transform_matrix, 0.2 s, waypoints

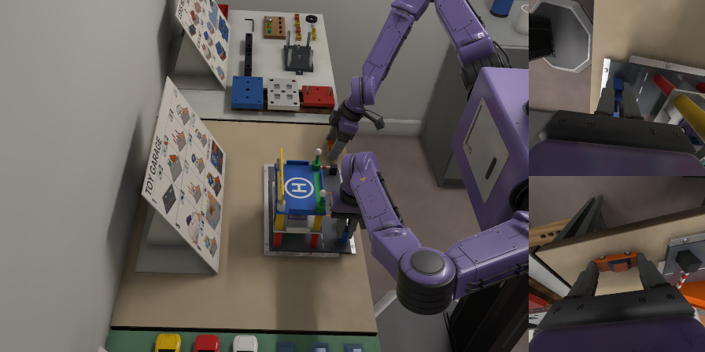R 403 -306 20, 26 0 -97, 1 100 0, 68. L 401 40 41, 0 0 -100, 100 2 0, 15. Base. Camera 641 911 1058, -3 -72 -69, -100 -2 6
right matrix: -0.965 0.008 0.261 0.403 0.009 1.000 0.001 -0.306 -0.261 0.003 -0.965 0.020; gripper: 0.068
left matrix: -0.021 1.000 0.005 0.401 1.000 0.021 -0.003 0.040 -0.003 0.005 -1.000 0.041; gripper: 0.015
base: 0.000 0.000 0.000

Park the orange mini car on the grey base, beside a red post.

right matrix: -0.965 0.007 0.260 0.403 0.008 1.000 0.001 -0.306 -0.260 0.003 -0.966 0.020; gripper: 0.058
left matrix: -0.021 1.000 -0.001 0.400 1.000 0.021 -0.002 0.039 -0.002 -0.001 -1.000 0.030; gripper: 0.000
